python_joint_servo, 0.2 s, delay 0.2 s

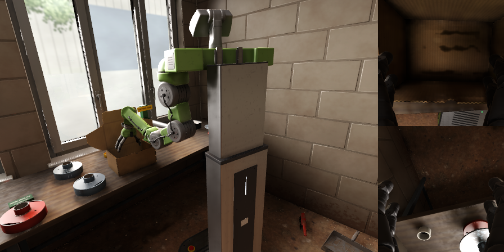R joints 53 65 -9 49 131 133 -12, 452 -691 195, 0 0 -100, 0 100 0, 126, tips 18 -74 147, 18 74 147, -18 74 147, -18 -74 147. L joints 18 -11 62 65 142 119 -137, 557 335 160, 33 6 -94, 18 -98 0, 126, tips 18 74 147, 18 -74 147, -18 -74 147, -18 74 147. Torso joints 671. Base. Camera -725 581 654, 83 -47 -29, -50 -86 -5
right.servo_j([0.927, 1.141, -0.165, 0.863, 2.283, 2.328, -0.215])
right.gripper.move(0.126)
right.move_thumb(0.018, -0.074, 0.147)
right.move_index(0.018, 0.074, 0.147)
right.move_middle(-0.018, 0.074, 0.147)
right.move_ring(-0.018, -0.074, 0.147)
left.servo_j([0.307, -0.194, 1.090, 1.131, 2.482, 2.078, -2.393])
left.gripper.move(0.126)
left.move_thumb(0.018, 0.074, 0.147)
left.move_index(0.018, -0.074, 0.147)
left.move_middle(-0.018, -0.074, 0.147)
left.move_ring(-0.018, 0.074, 0.147)
torso.move(0.671)
base.move(0.000, 0.000, 0.000)

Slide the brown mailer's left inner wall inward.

right.servo_j([0.928, 1.140, -0.164, 0.864, 2.283, 2.329, -0.217])
left.servo_j([0.333, -0.126, 0.929, 1.086, 2.599, 1.872, -2.319])
